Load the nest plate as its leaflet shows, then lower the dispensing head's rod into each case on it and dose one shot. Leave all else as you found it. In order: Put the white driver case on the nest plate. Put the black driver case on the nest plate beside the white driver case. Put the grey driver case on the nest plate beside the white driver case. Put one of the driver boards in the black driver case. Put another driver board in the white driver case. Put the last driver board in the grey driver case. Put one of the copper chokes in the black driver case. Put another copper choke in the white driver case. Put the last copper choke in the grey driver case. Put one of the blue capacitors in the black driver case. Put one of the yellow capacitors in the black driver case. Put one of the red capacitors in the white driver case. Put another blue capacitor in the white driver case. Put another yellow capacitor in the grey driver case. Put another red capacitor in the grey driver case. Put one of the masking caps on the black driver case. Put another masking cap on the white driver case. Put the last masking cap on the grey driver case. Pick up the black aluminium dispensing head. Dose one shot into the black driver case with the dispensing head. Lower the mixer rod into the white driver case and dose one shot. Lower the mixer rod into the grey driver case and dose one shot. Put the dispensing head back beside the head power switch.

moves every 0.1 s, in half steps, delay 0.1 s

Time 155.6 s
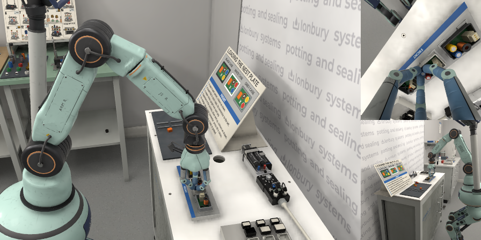C532 R514694473502600501591498542009t500492646i513507647m487507647e446576474

Ri506504500m494504500
Ri502502500m496503500
Rt500497500m499501500
R500490500m502499500
R500474500
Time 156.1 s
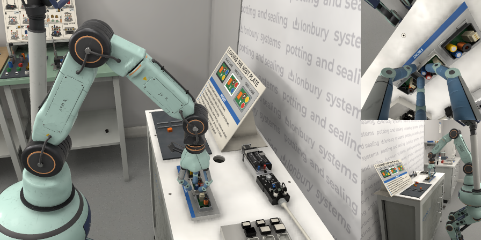C532 R514694473502600501591498542025t500481646i517510646m480511647e447576474

R500462514m502499500
R502458537
R503466564500494500500
R505482587499486502500
R506494600499482502500
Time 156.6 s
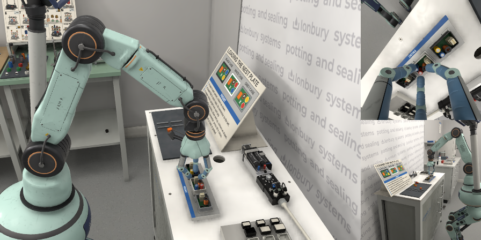C532 R514686481502600501590498544024t500480646i517510646m482510646e442573476

R505498606502484501500
R504500608502484501500
R505500606500484500500
R505502606500486500500
R505502606502486501500
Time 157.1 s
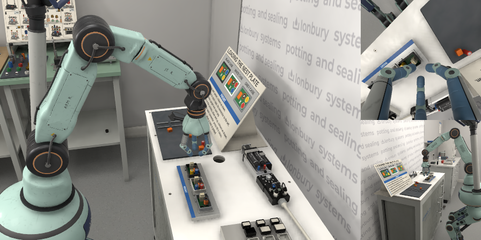C532 R515685509501600500582499557024t500480646i517510646m482510646e446576484

R505500606502486501500
R506500607502484501500
R505502599502484501500
R504506586500482500500
R505510577501484498500
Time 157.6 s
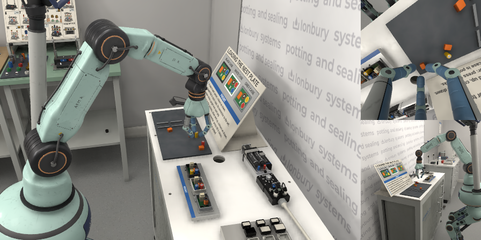C532 R517685537500600500573501568024t500480646i517510646m482510646e452582495

R505516573
R502522559
R502526537
R501522517
R501510506
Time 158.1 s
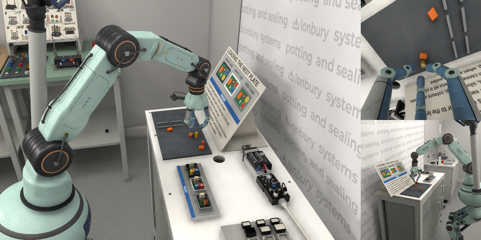C532 R517690554500600500568500573024t500480646i517510646m482510646e456590505

hold
R500500500
hold
hold
R501506498500506500500t500497500i503501500m498502500
R501514498500512500500
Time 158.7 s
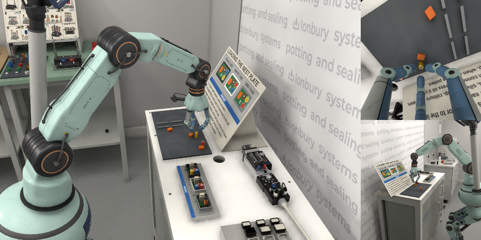C532 R518691555500600500569500573024t500480646i517510646m482510646e457590506

R501522498499510502500
R500524500i501501500
R500522500
R500520500
hold
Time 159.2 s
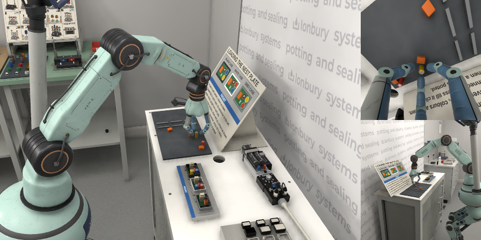C532 R518697555500600500573501569029t500477646i520511647m480512647e459592507

hold
hold
hold
Rt500504500i496498500m504497500
hold
Rt500504500i496497500m504497500
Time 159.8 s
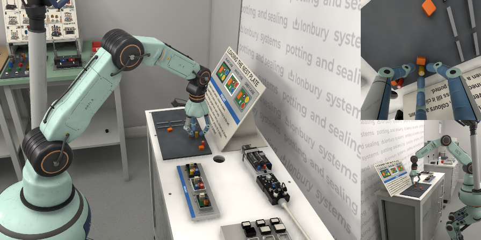C532 R518698555500600500573500569026t500479646i518511647m482511647e459593507

Rt500504500i496497500m504497500
Rt500504500i496497500m504498500
Rt500504500i496498500m505498500
Rt500504500i495498500m505498500
Rt500504500i495498500m505497500
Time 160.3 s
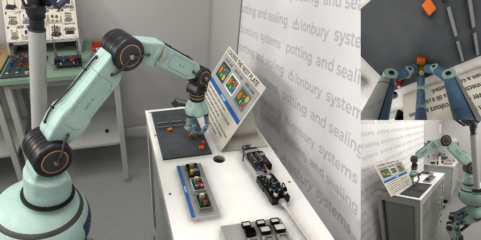C532 R518698555500600500573500569013t500485646i513507647m488507647e459593507

Rt500504501i499500500m501500500
Rt500502500m500500499
R500502500t500502498i494497496m506497496
Rt500503498i491495496m509495496
Rt500503498
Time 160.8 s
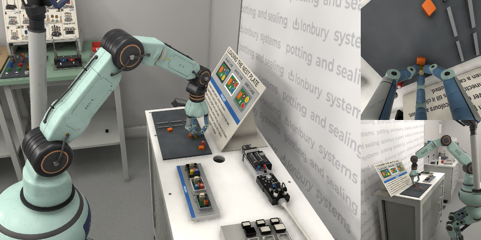C532 R518698555500600500573500569009t500488646i511506647m489506647e459593507

Ri493497497m507497497
R500498500
R500482500
R499464497
R500446486
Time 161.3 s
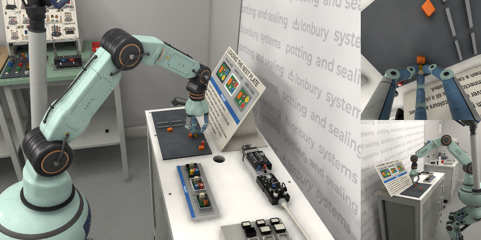C532 R518695555500600500573500569008t500488646i511506647m490505647e459592507

R501440469
R502454449500492500500
R504474436500482500500
R504488424499472502500
R504494417499466502500
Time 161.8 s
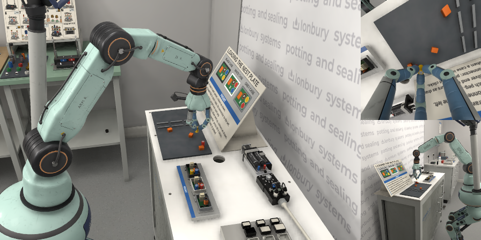C532 R518684542500600500566500575008t500488646i511506647m490505647e454585499

R505498405500466500500
R506498396500468500500
R505498393498468499500
R505500393498466499500
R505500393499468502500
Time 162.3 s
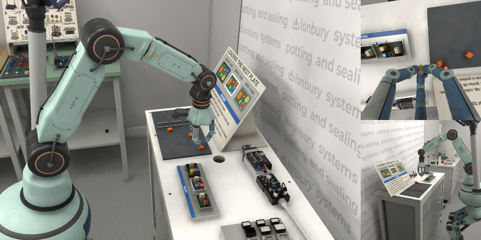C532 R520683516500600500540500592008t500488646i511506647m490505647e450579488

R505500393499468502500
R505500393498468499500
R505500393498468499500
R505500393498468499500
R507500395498466499500
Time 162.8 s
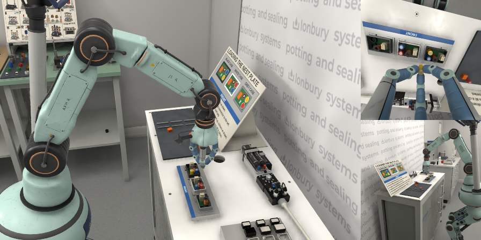C532 R521683484500600500507500600008t500488646i511506647m490505647e447576477

R505502405497466501500
R503504418497466501500
R503502440498470499500
R504504457500478500500
R504512450500488500500
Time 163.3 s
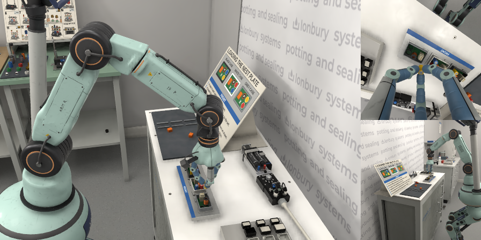C532 R522684465500600500481500598008t500488646i511506647m490505647e448576472

R503520440497496501500
R502526456
R500530481
R499520497
R500506500
